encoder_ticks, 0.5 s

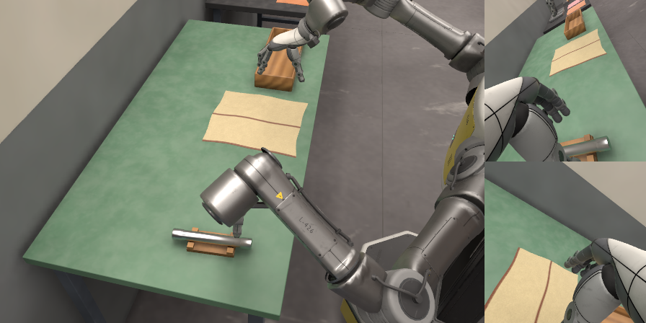R joints 106 33 -63 78 -108 93 -115, 640 66 225, 0 0 -100, 100 0 0, 104, tips 9 -10 133, 25 112 135, 7 113 135, -11 113 131. L joints 36 84 -1 89 115 -94 -35, 548 533 156, -3 -5 -100, -56 83 -2, 62, tips 12 -10 134, 25 -90 136, 6 -88 135, -11 -88 131. Torso joints 591. Base. Camera 288 1028 894, 31 -63 -71, -90 -44 0
3255,2420,1335,2932,816,3110,744,104,9,-10,133,25,112,135,7,113,135,-11,113,131,2455,3009,2033,3059,3357,975,1651,62,12,-10,134,25,-90,136,6,-88,135,-11,-88,131,591,0,0,2048

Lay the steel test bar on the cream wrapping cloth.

3256,2420,1336,2931,817,3111,743,104,9,-10,133,25,112,135,7,113,135,-11,113,131,2627,2898,1903,2872,3325,852,1443,47,14,-18,134,25,-81,136,6,-81,135,-11,-80,131,590,0,0,2048
